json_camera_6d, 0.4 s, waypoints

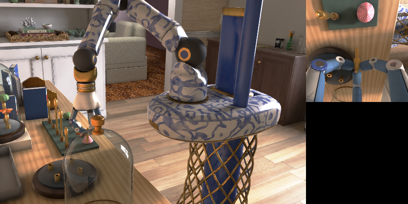R -220 107 1028, -1 97 26, 100 3 -6, 12, tips 0 -15 133, 12 8 132, -11 6 131. Base. Camera 547, 4 -94 -33
{"arm": {"position": [-0.220, 0.107, 1.028], "rotation": [0.064, -0.256, 0.965, 0.998, 0.025, -0.060], "gripper": 0.012, "thumb": [0.000, -0.015, 0.133], "index": [0.012, 0.008, 0.132], "middle": [-0.011, 0.006, 0.131]}, "base": [0.000, 0.000, 0.000]}

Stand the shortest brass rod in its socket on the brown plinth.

{"arm": {"position": [-0.219, 0.113, 0.972], "rotation": [0.090, -0.167, 0.982, 0.996, -0.003, -0.092], "gripper": 0.009, "thumb": [0.000, -0.014, 0.132], "index": [0.011, 0.005, 0.131], "middle": [-0.010, 0.006, 0.131]}, "base": [0.000, 0.000, 0.000]}
